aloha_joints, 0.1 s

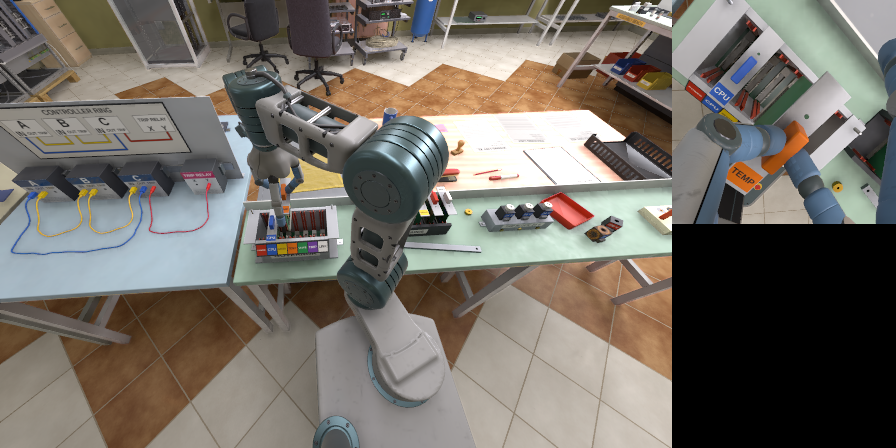R joints -21 -28 -6 104 28 76 113, 468 249 292, 14 -1 -99, -3 -100 1, 5, tips 0 -11 156, 97 0 156, 0 13 156, -98 0 156. Torso joints 576. Base. Camera 13 156 739, 59 -6 -81, -10 -99 0
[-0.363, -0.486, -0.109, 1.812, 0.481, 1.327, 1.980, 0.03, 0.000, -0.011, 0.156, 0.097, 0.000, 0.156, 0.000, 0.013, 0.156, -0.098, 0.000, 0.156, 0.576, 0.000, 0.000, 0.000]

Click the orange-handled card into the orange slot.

[-0.322, -0.470, -0.087, 1.805, 0.337, 1.331, 2.057, 0.00, 0.000, 0.016, 0.137, 0.098, 0.000, 0.156, 0.000, -0.028, 0.120, -0.098, 0.000, 0.155, 0.576, 0.000, 0.000, 0.000]
